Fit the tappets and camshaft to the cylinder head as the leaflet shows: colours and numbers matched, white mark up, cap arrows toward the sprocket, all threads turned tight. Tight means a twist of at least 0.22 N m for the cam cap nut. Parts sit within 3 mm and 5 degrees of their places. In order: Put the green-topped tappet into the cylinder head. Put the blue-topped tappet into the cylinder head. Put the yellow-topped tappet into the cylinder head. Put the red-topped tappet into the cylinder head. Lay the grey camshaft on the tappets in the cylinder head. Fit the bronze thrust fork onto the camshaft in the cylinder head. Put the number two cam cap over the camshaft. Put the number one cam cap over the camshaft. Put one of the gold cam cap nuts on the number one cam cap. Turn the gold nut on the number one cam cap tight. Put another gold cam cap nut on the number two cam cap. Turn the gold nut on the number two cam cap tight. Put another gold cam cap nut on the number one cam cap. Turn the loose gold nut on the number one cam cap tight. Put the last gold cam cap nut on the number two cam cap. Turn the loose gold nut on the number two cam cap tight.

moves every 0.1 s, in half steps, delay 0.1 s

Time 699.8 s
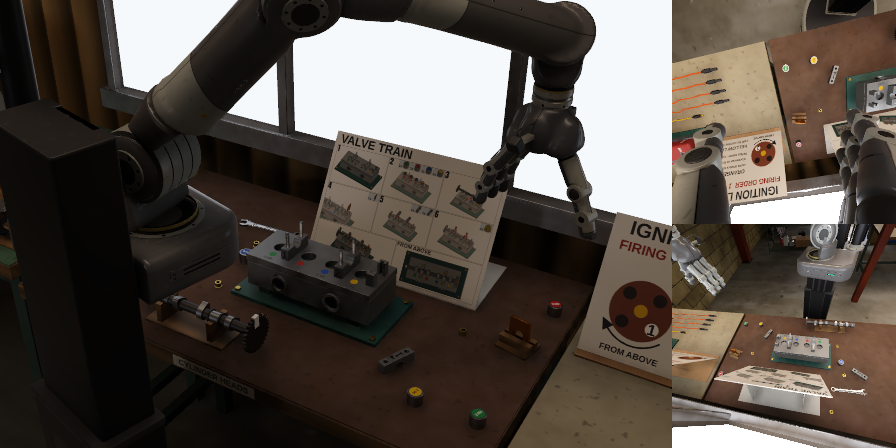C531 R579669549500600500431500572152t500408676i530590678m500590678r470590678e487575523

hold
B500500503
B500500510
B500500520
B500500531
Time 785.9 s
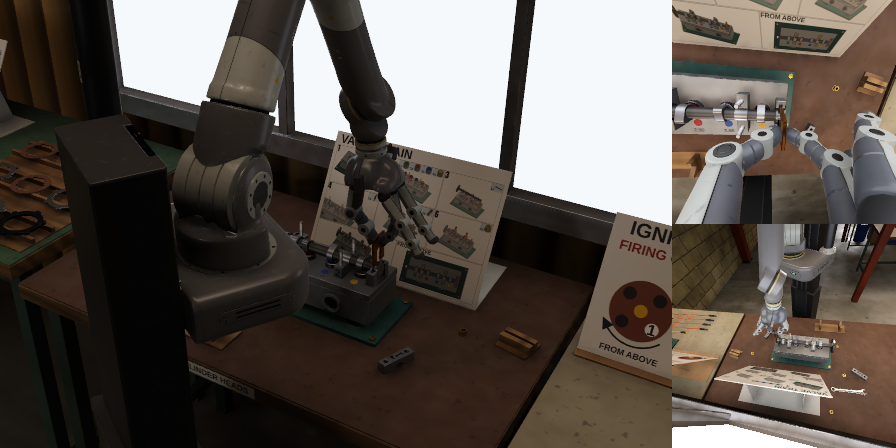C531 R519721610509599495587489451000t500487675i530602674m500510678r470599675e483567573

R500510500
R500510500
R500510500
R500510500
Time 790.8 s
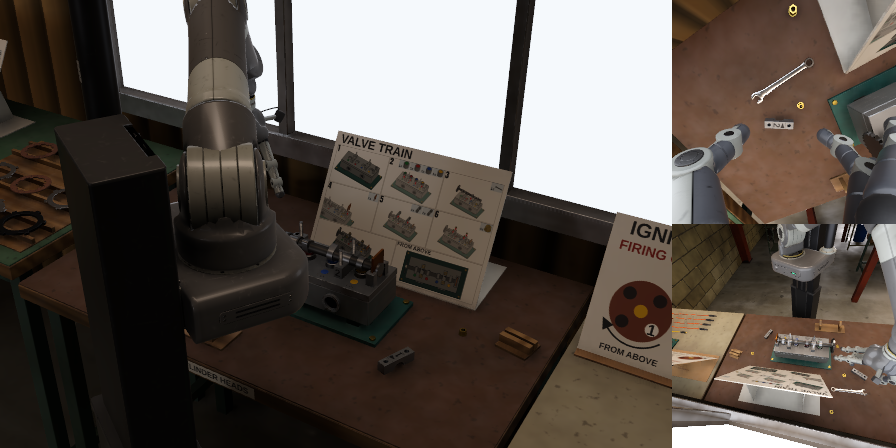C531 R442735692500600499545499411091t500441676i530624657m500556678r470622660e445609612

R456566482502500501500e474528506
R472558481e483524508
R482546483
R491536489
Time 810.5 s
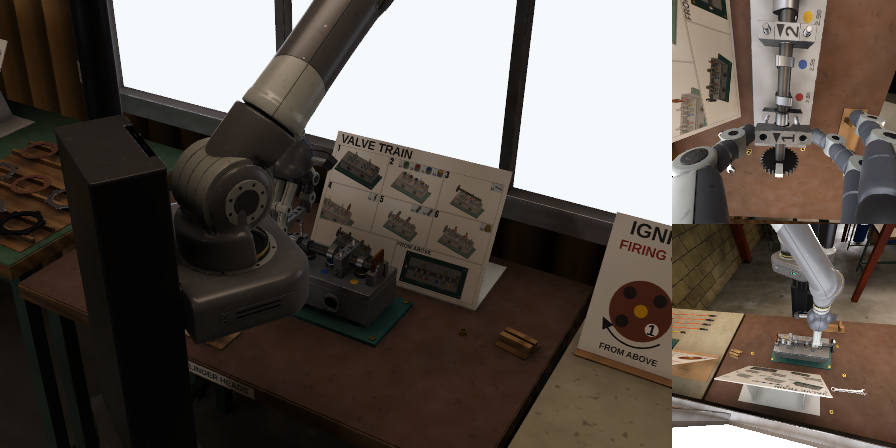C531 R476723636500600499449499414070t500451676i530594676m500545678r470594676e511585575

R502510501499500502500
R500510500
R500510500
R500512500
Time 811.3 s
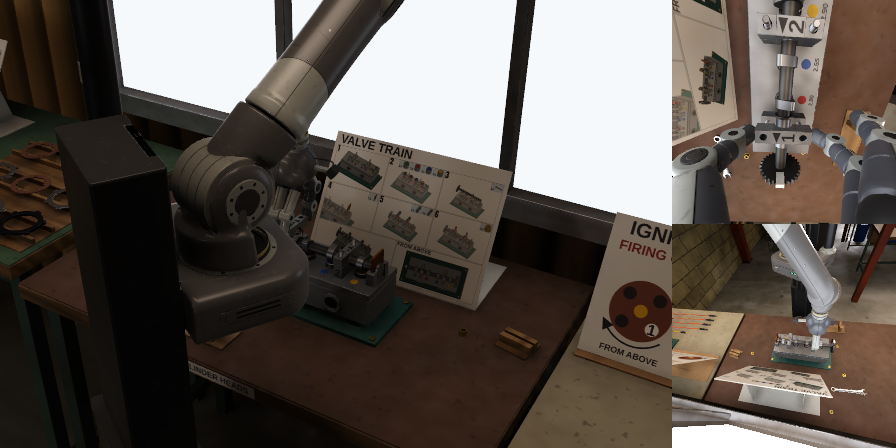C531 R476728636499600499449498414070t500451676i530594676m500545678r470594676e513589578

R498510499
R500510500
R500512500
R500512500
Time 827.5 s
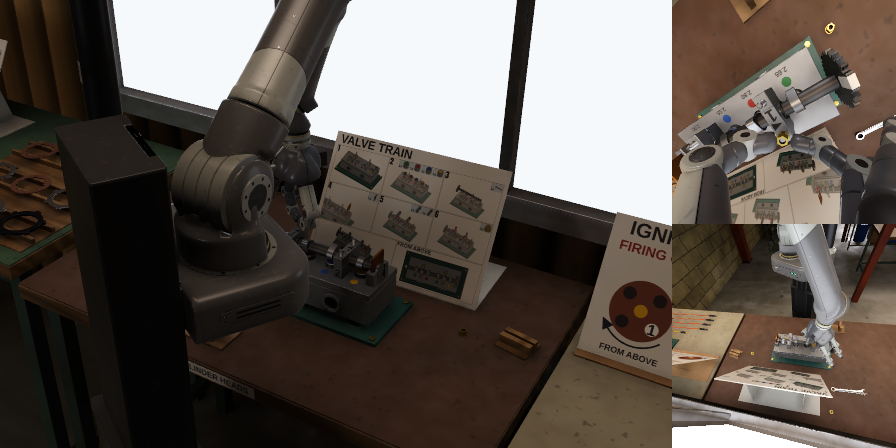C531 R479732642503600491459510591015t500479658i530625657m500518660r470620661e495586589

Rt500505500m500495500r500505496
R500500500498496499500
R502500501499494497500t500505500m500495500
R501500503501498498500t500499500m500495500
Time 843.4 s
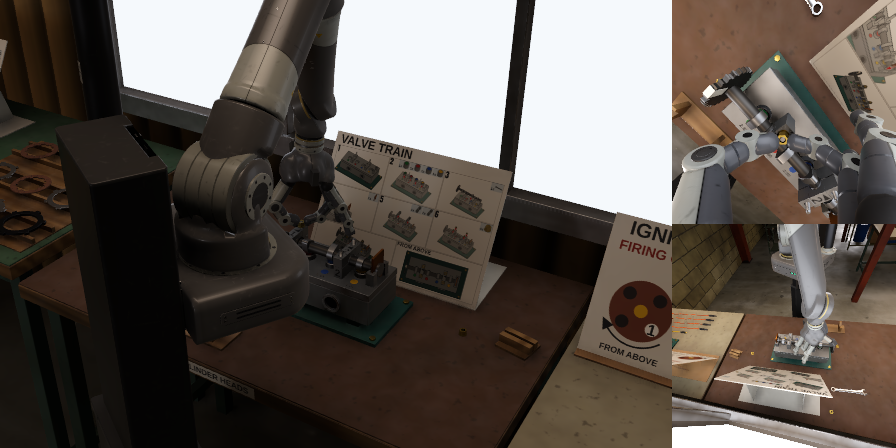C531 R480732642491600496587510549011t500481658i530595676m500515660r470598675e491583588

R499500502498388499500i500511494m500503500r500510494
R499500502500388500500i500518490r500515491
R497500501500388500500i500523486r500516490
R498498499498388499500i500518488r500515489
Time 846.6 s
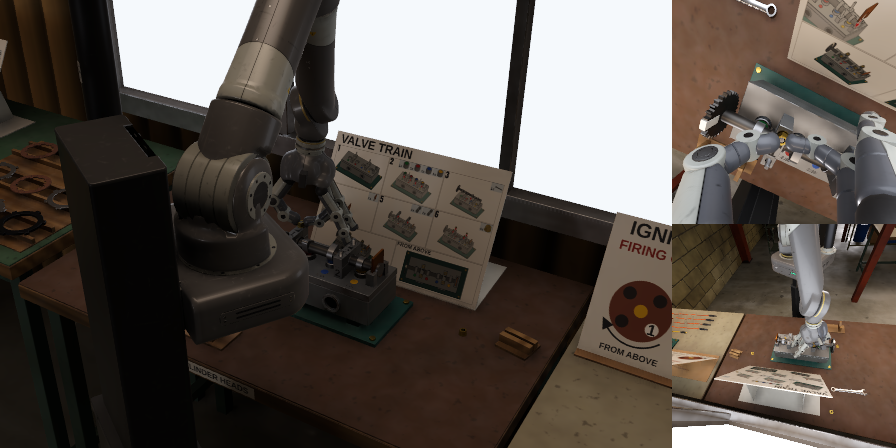C531 R480732642490599502598511484006t500483658i530605672m500512660r470601674e486580587

Rt500504498i500503498m500494497
R501502498500500500500t500501499i500502499m500498499r500500501
R498502499500494500500t500499500m500501500r500502499
R498502499498454499500t500498500i500501499m500502500
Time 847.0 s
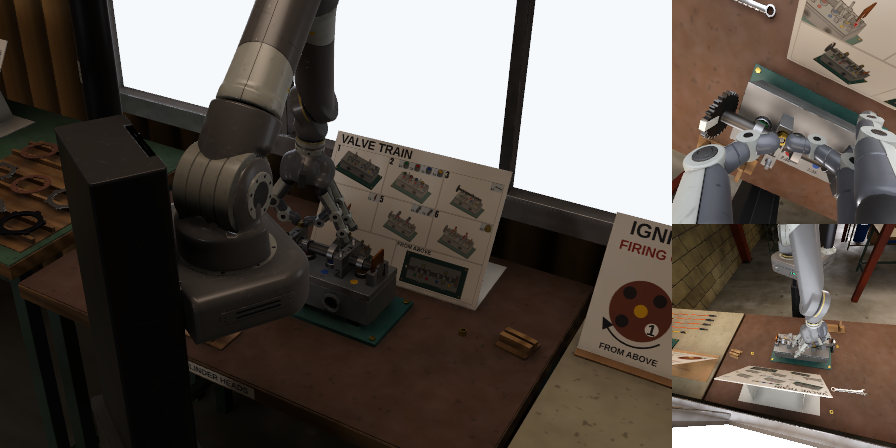C531 R480732642490599501599510490007t500483658i530604673m500513660r470600675e486580588

R497500501498412499500t500496500m500504500
R498500503500392500500t500496500
R498500503499388502500t500498500i500503498m500504500r500503498
R499500502499388502500i500505497r500506497
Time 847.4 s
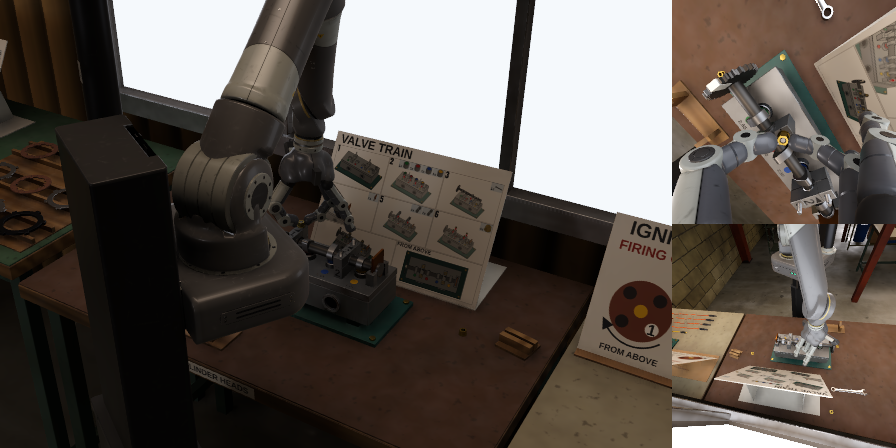C531 R479732642492599493575511566014t500479658i530605672m500517660r470602673e491583588

R501500503500388500500i500512492r500514491
R497500501500388500500i500513490r500516490
R497500501498388499500r500513490
R497500501498388499500i500505496r500511492
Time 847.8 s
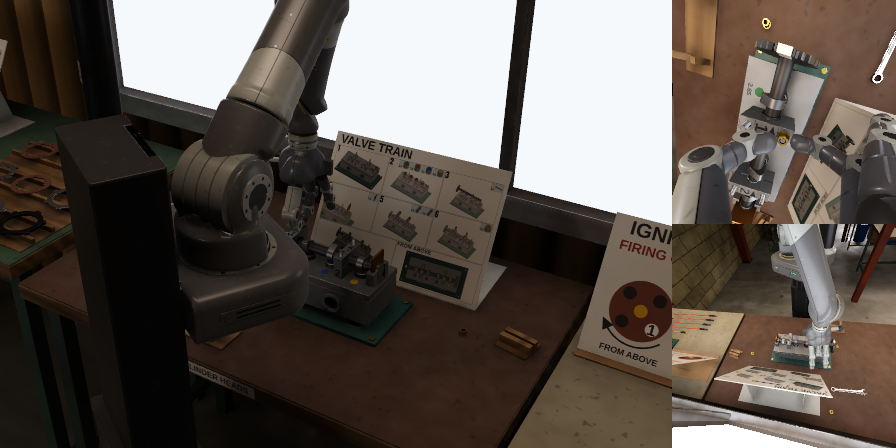C531 R479732643500599489498511599016t500479658i530615665m500518660r470618662e494586589

R497500501500396500500t500501500r500507494
R498500499500436500500i500506495r500505496e509504497
Ri500505496
R501500498500498500500i500505496r500501499
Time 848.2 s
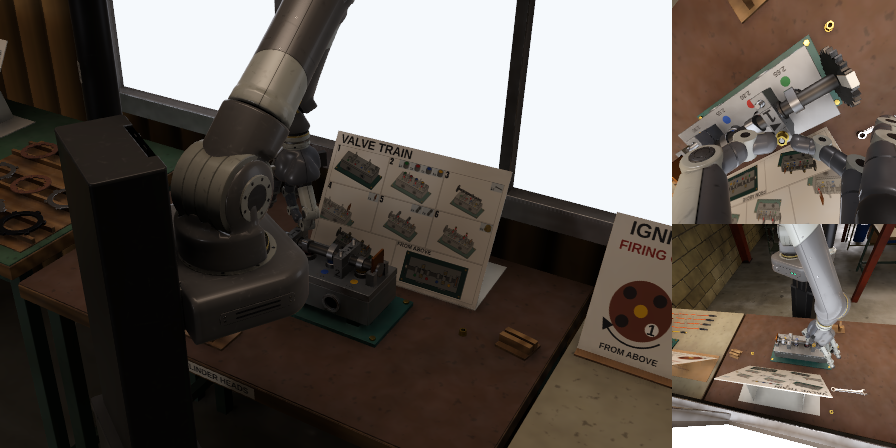C531 R479732643504599490460511591015t500480658i530620661m500518660r470625657e496587589

Ri500505496
Ri500503497
R500498500500504500500t500504500m500496500
R499498502500512500500t500505500i500502498
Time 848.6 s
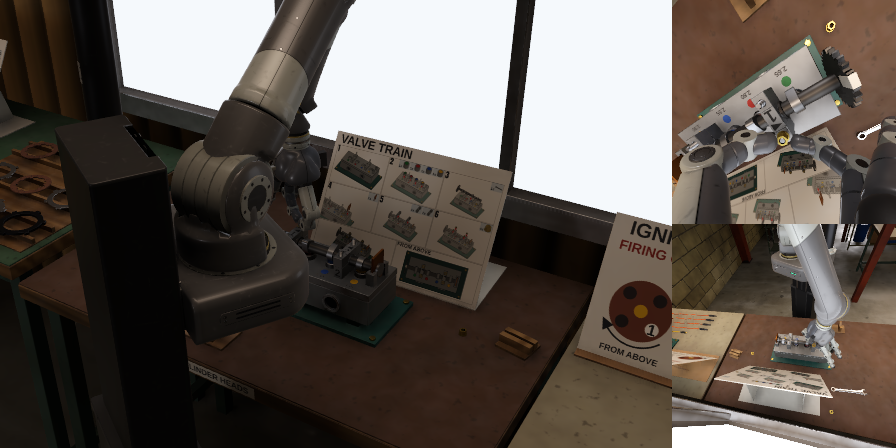C531 R479732642504599490461510591014t500480658i530623658m500517660r470624657e496587589

R499500502500518500500m500495500
R500500500500510500500t500501500m500495500
R499500502500500500500t500499500m500495500
Rm500495500
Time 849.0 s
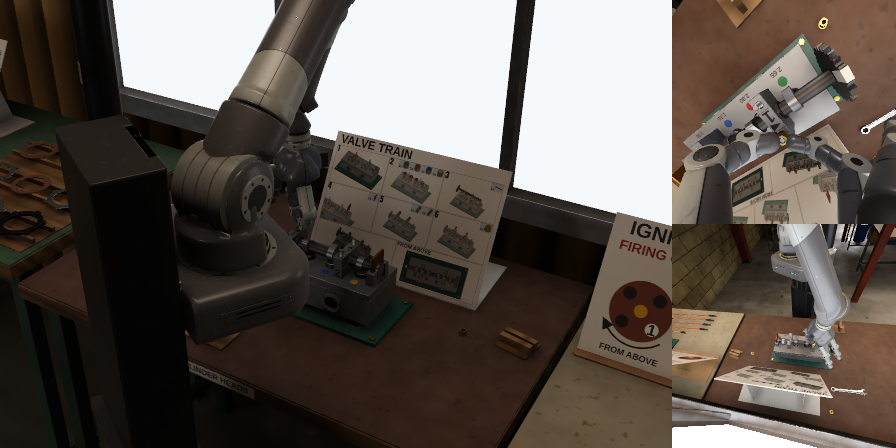C531 R479732643503599490467511594006t500482658i530625657m500512660r470624657e496587589

R500502500500502500500t500502499i500499501m500498499r500499501
R501502498500508500500t500504498i500494505m500497498r500495505
R501500498500518500500i500493506r500493506
R503500499500552500500t500505498i500492506m500495497r500493506
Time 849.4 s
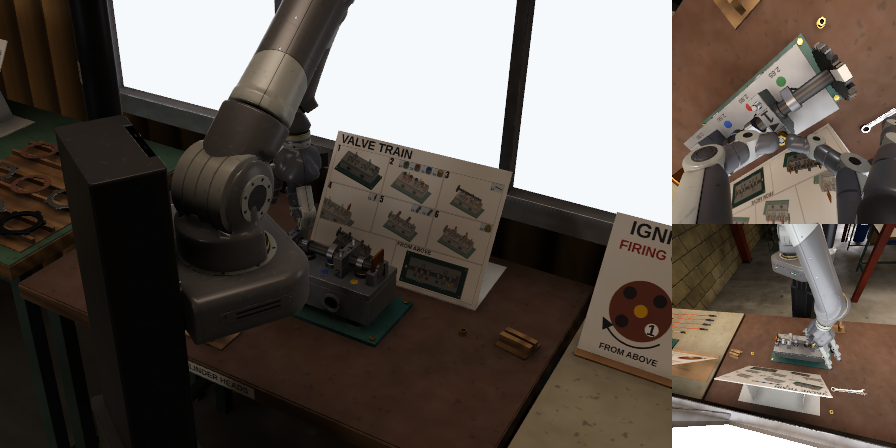C531 R479732643502599490479511597006t500482658i530619661m500512660r470619662e496587589

R503502499500586500500t500505498i500492506m500494497r500493505
R503502499500602500500t500506497i500492506r500493505
R503500499501604498500i500492505m500492496r500492506
R504502498501604498500t500506497i500492505r500492505
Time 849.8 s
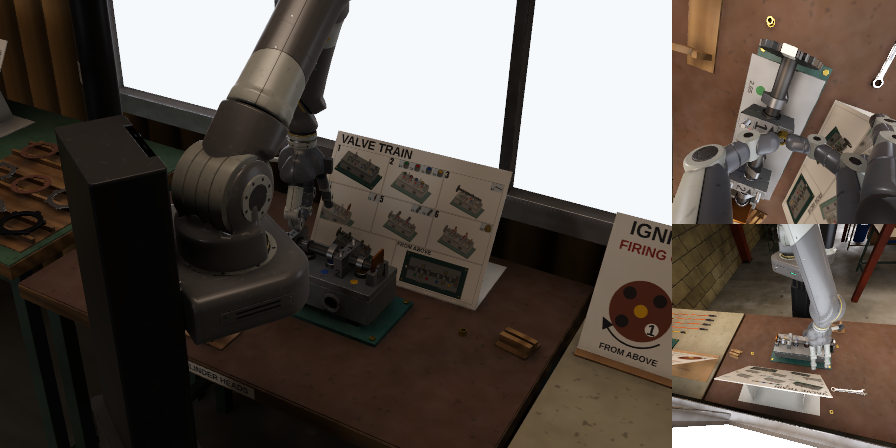C531 R480732643495599491553510584006t500483658i530609668m500512660r470611668e493585589

R502502497500604500500i500492505m500491495r500492505
R502500497500602500500i500492505r500494504
R501502496500602500500i500492505r500493504
R501502496500604500500e479484495
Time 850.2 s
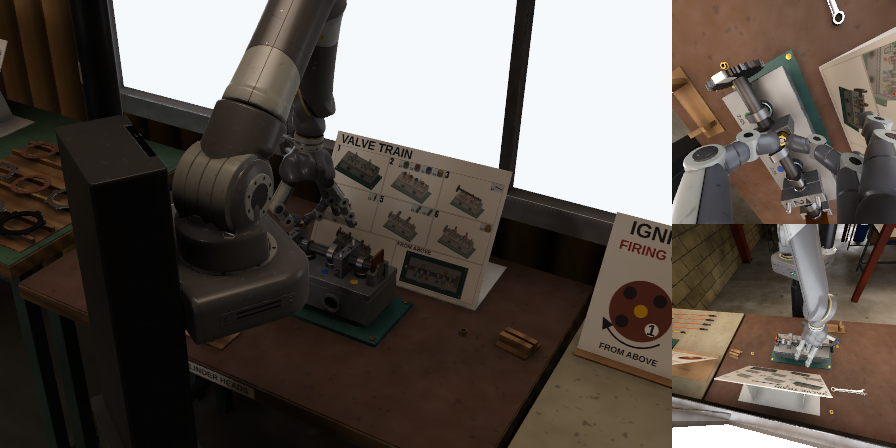C531 R480732642490599498597510521006t500483658i530600674m500512660r470602673e489582588

R501500496500596500500i500495502r500497501
R499500497500558500500i500498501r500497501
R499502497501518498500
Ri500498501r500496502
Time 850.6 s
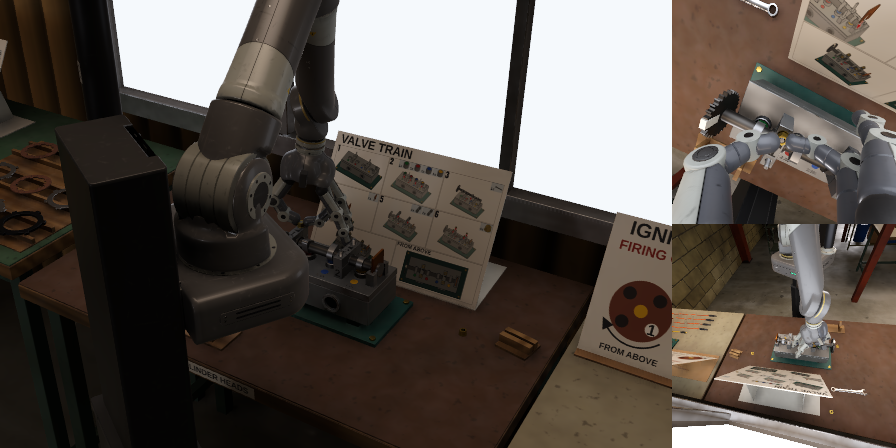C531 R480732642490599502598510485006t500483658i530598675m500512660r470599675e486580587

hold
Rt500505498i500499500m500493497
R498500499498502499500t500502499i500501499m500498499r500501499
R498502499500496500500t500499500i500502499m500501500r500502499
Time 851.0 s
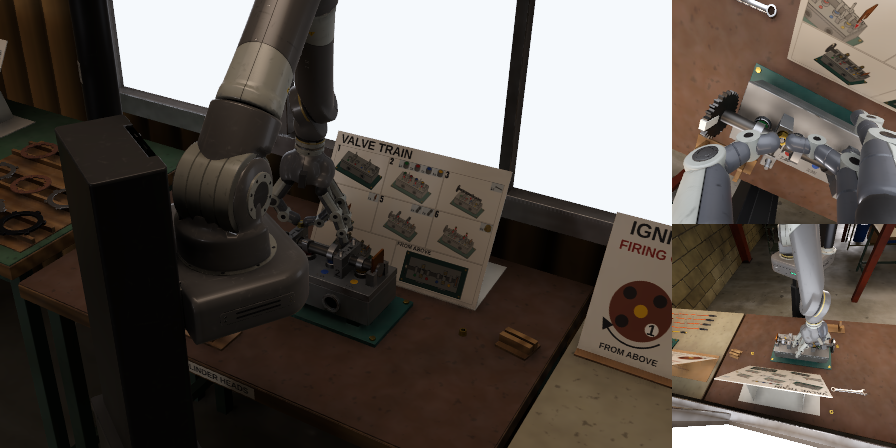C531 R480732642490600502598510485006t500483658i530596676m500512660r470596676e485580588

R498502499499454502500t500497500m500502500
R497500501499410502500t500496500m500504500
R498500503500392500500m500504500
R498500503500388500500
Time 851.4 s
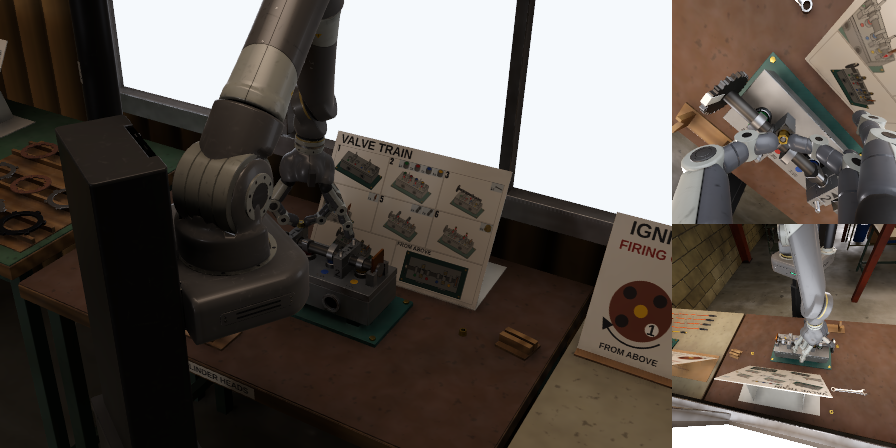C531 R479732642491599495587510549013t500480658i530598675m500516660r470598675e490582588

R499500502500388500500i500506497m500503500r500506497
R501500503500388500500i500515491r500516490e523518506
R499500502498388499500i500516490m500501500r500516490
R497500501498390499500i500516489r500516489
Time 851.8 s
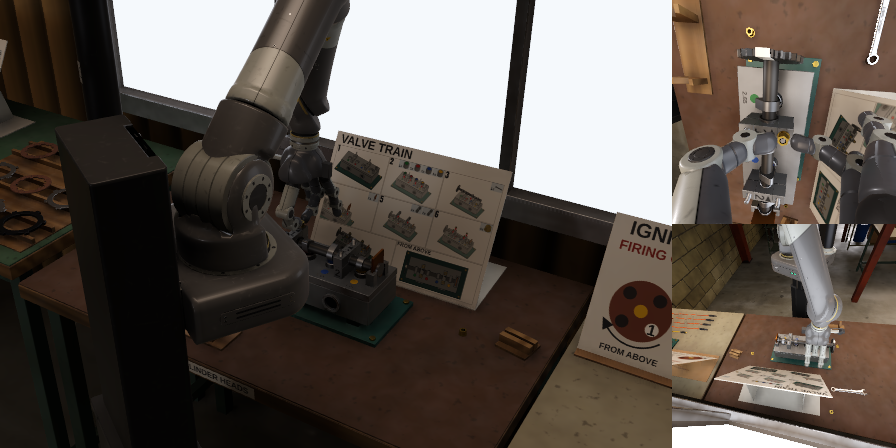C531 R479732643498599490520510598016t500479658i530612667m500518660r470613666e495586589

R496500499500388500500i500513491r500512491
R498500499500396500500i500510492r500509493
R500500500500438500500i500506495r500506495
R500500500500480500500
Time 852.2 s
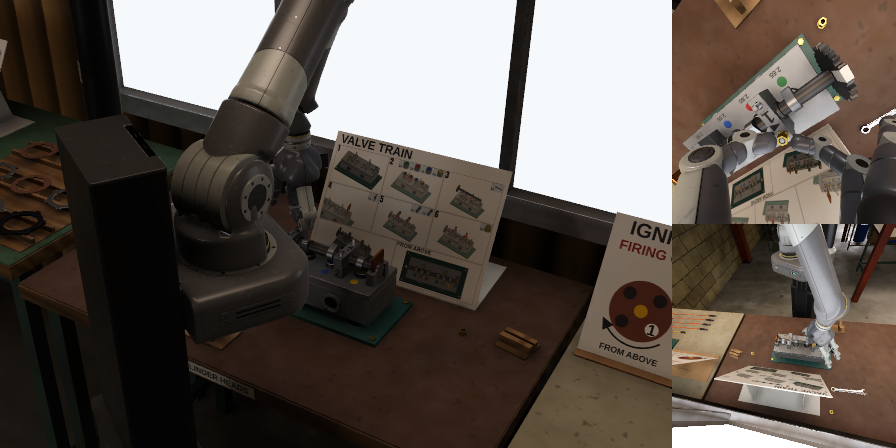C531 R479732643504599491460510591016t500479658i530623658m500518660r470623658e496587589

hold
Ri500501499
R498498499498500499500t500504500m500496500
R498500499498494499500t500505500m500495500
R500500500500488500500t500505500m500495500
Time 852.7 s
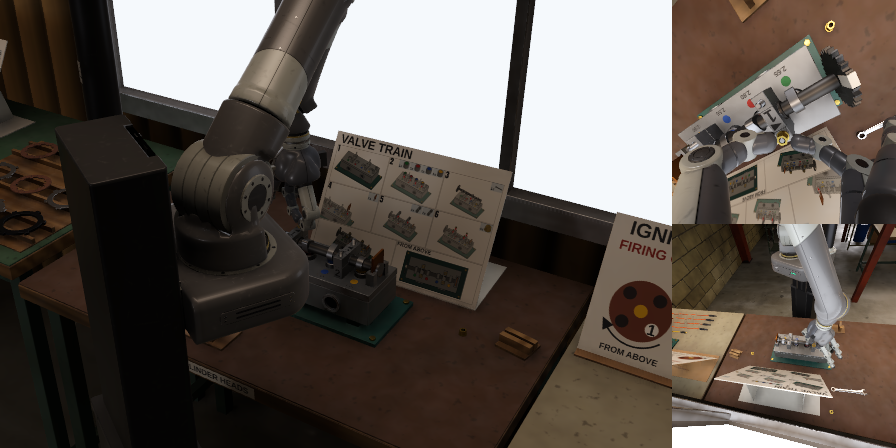C531 R479732643505599490459511591013t500481658i530624657m500517660r470624657e495587590

R500500500500494500500t500504500m500495500
R500500500500502500500t500499500m500495500
R499500502500506500500t500500499m500499499
R499502502500506500500t500502498i500498502m500497497r500498501
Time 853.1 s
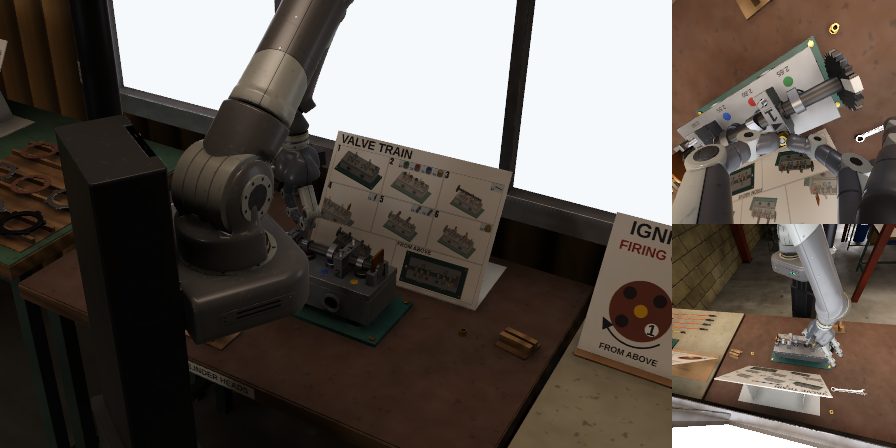C531 R479732643505599490457511590006t500482658i530624657m500512661r470624657e495587590

R500502500500508500500t500504498i500494506m500496497r500494505
R500500500500518500500i500493506r500493506
R502500501500554500500i500493506r500494505
R503500499500590500500i500495504r500492506e501498498
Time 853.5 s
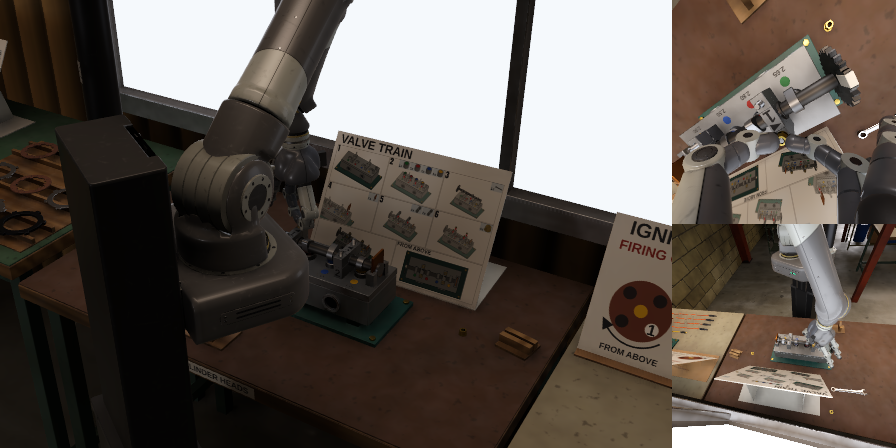C531 R479732643504599489469511595006t500483658i530619662m500512659r470619662e495587590

R503500499501606498500t500504498i500494504m500495498r500492506
R504500498501610498500t500505497i500495504m500494497r500492505
R504500498502610501500i500494504m500493497r500492505
R504502498502608501500t500506497i500493505m500492496r500492505
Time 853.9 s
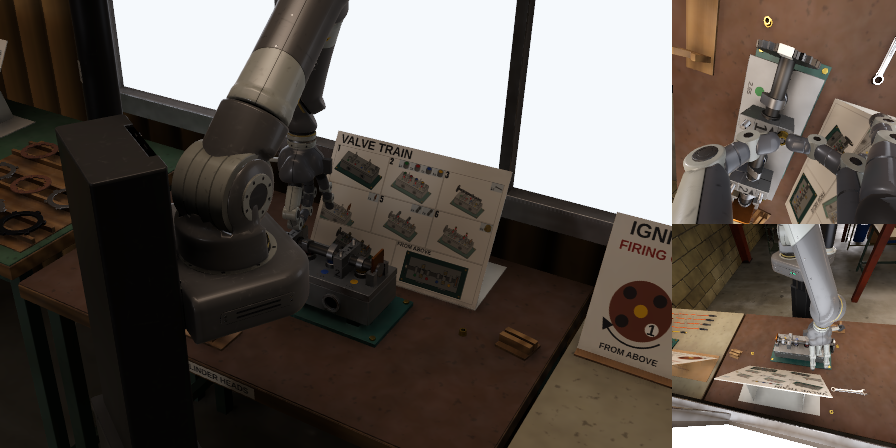C531 R479732643496599490548511587006t500483658i530613667m500512660r470609669e494585589

R502502497500608500500i500495503r500492505
R502502494500608500500i500495503r500492504
R501502496500608500500
R499502494498600499500i500495503r500495502e471484497
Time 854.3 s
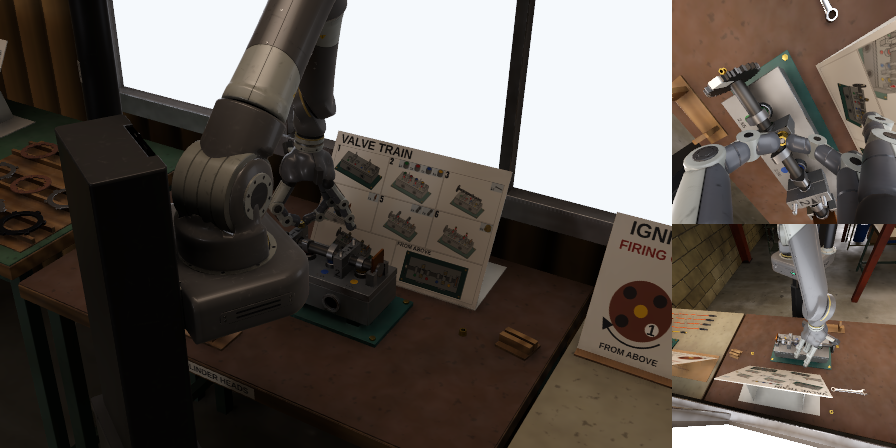C531 R480732643490599498597511523006t500483658i530606671m500512660r470600674e489581588

R501500496498562499500r500496502
hold
hold
hold
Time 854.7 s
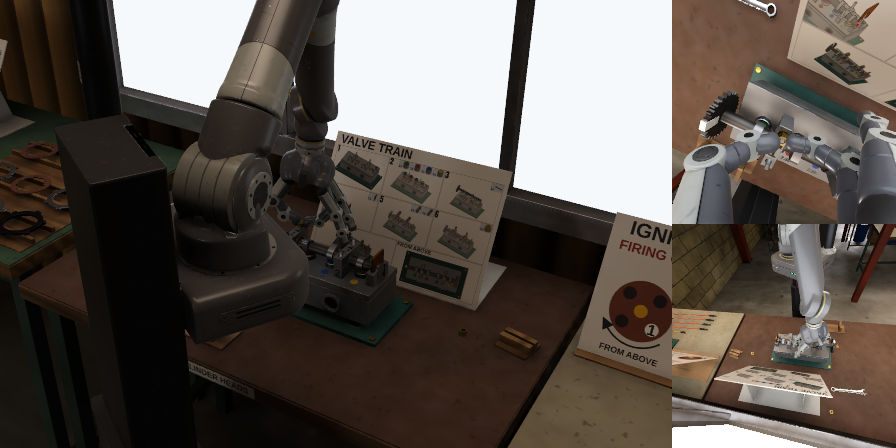C531 R480732642490599501598510485006t500483658i530602674m500512660r470595676e486580588

R499502497500500500500t500503498m500496498
R499502497500496500500t500499500m500499500r500501500
R498502499500456500500t500498500m500501500
R496500499500410500500t500497500m500503500
R496500502500390500500t500496500m500504500
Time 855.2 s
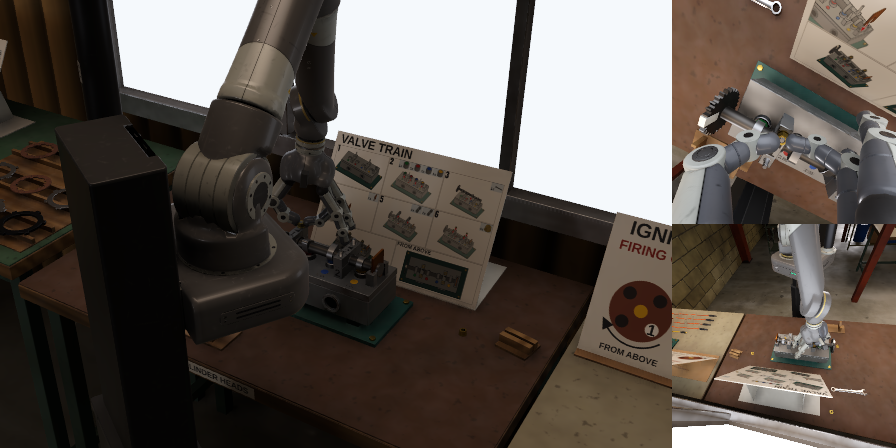C531 R480732642490599498598510518009t500482658i530602674m500514660r470596676e489582588

R498500503500388500500t500497500m500503500
R499500502500388500500
R499500502500388500500i500507496m500502500r500508496
R497500501498388499500i500513491r500515491e517516507
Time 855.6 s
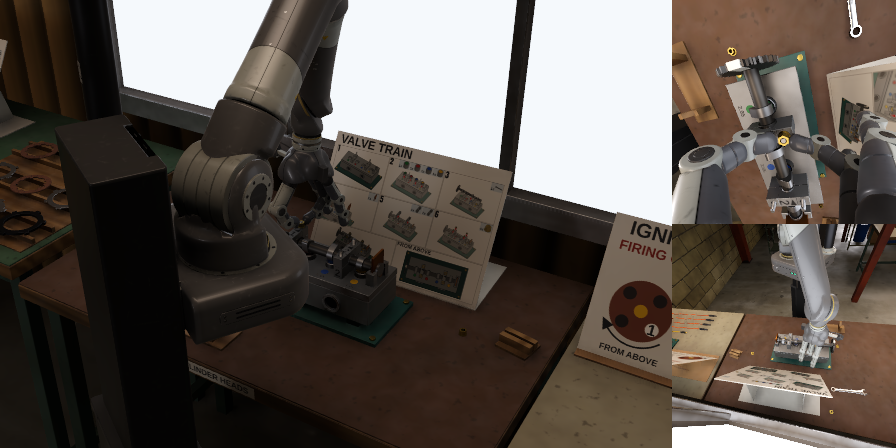C531 R479732642495599491549510586015t500479658i530603673m500517660r470597676e494585589

R497500501498388499500t500501500i500513491r500521487
R497500501500388500500i500511492r500519487
R498500499500396500500i500511491r500514490
R500500500498436499500i500509493r500507494
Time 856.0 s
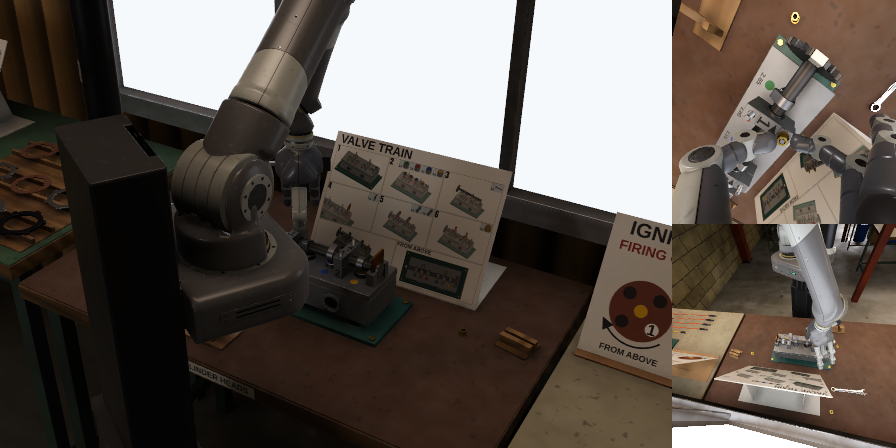C531 R479732642503599490468510594015t500480658i530618663m500518660r470620661e496587589

R500500500r500504496
Ri500503497r500503497
Rr500505496
Rt500504500i500501499m500496500r500504496
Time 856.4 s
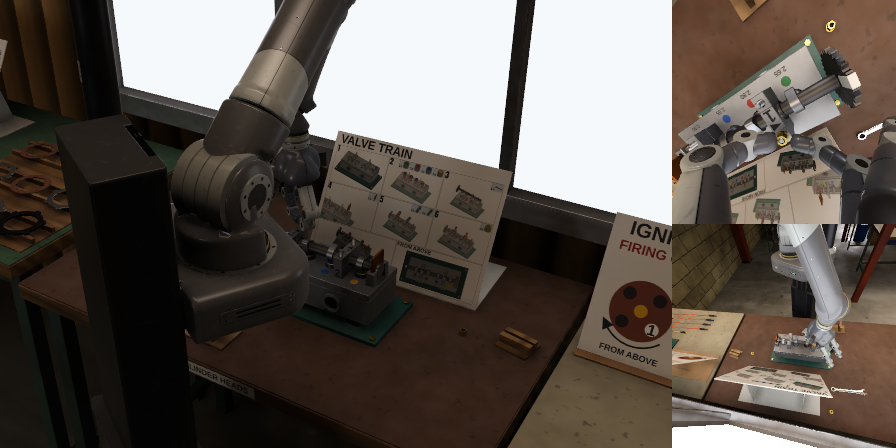C531 R479732643505599490460511591015t500480658i530624658m500518660r470621660e496587590

R500500500500504500500t500505500m500495500r500503497
R500500500502506501500m500495500
Rt500501500m500495500
R500500500500498500500t500499500m500495500
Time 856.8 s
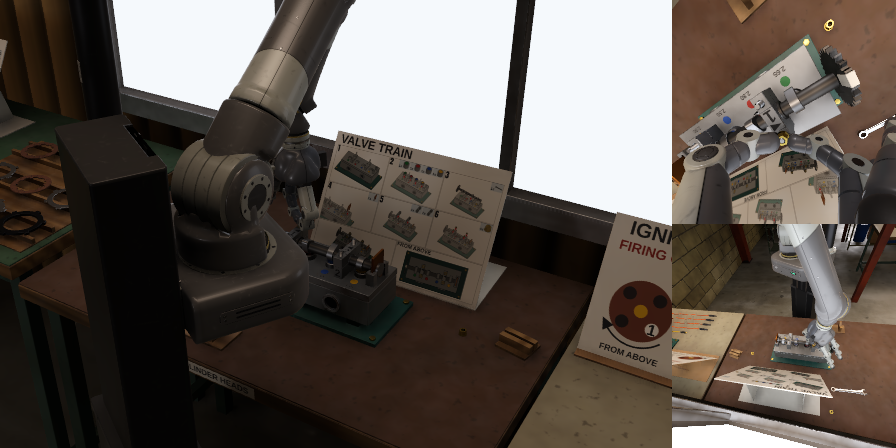C531 R479732642504599491463510592007t500483658i530625657m500513660r470624657e496587589

Rt500500499i500499501m500498499
R500502500500502500500t500503498i500496504m500496497r500496503
R501502498500508500500i500493506r500493506
R500500500500518500500t500504499m500496498r500492506
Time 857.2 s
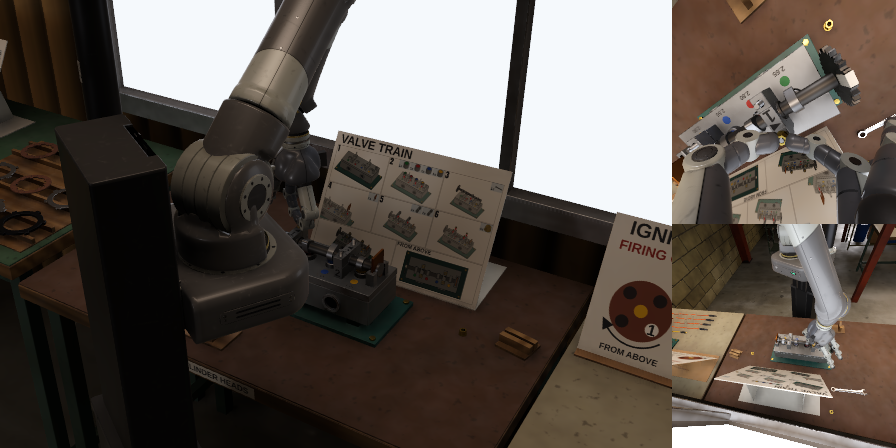C531 R479732643504599490463510592006t500483658i530623658m500512660r470622659e496587590

R500500500500554500500i500495504m500495498r500493505
R503500499500590500500t500504498i500494505m500494497r500492506
R503500499500604500500t500505498i500492506m500493497r500493505
R503500499500606500500m500492496r500493505
